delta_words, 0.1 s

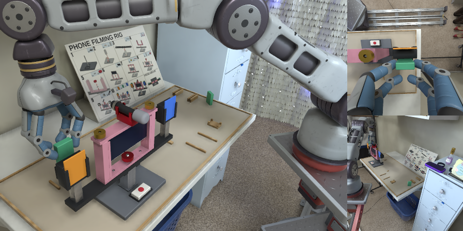R -207 372 466, 12 99 -10, -59 -1 -81, 32, tips 19 -23 147, 18 24 147, -18 12 144, -18 -14 144. Base. Camera 1429, 4 52 85, 100 -7 0

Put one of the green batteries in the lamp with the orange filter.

R right 1 down 1 near 1 tipaway 0 close 15t500507498i500490497m500500500r500500500 B500500500
